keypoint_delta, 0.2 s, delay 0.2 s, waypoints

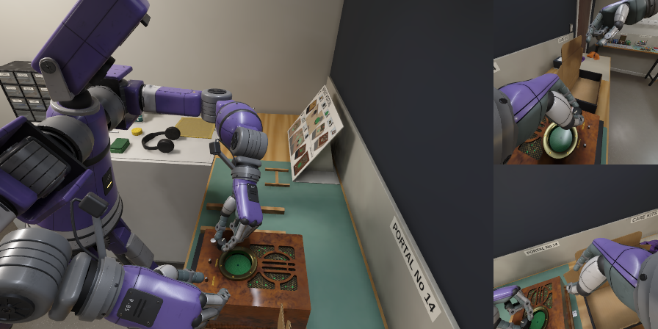R -47 386 233, 39 71 59, 83 0 -56, 17, tips 15 24 125, 15 69 126, 6 44 74, -10 40 66. L -41 492 403, -50 81 -30, -52 0 85, 8, tips 15 -31 124, 15 -63 125, 7 -45 62, -10 -44 55. Base. Camera 1641, 1 58 81, 100 -2 0

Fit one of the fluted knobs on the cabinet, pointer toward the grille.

R501500500495502502503502497t500500500i500500500r500500500 L473565460493500529475500539t501494499i501508498m500500501r500500501 B500500500
